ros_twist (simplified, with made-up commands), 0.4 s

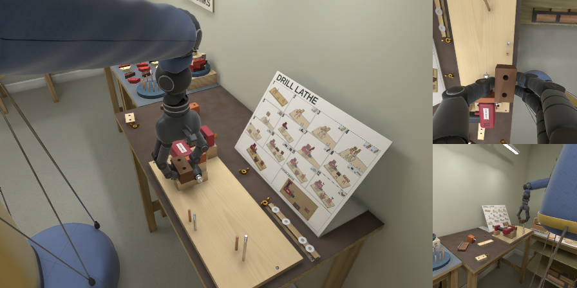R 484 -544 192, 0 1 -100, -100 8 0, 31, tips 0 -27 176, 15 27 178, -15 27 178. Base. Camera 244 -1098 749, 41 66 -63, 85 -53 0

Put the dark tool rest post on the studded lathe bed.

twist: {linear: {x: -0.028, y: -0.139, z: -0.079}, angular: {x: 0.01, y: -0.02, z: 0.06}}
gripper: {position: 0.016}
thumb: {thumb_x: 0.000, thumb_y: 0.000, thumb_z: 0.000}
index: {index_x: 0.000, index_y: 0.000, index_z: 0.000}
middle: {middle_x: 0.000, middle_y: 0.000, middle_z: 0.000}
cmd_vel: {linear: {x: 0.000, y: 0.000}, angular: {z: 0.000}}
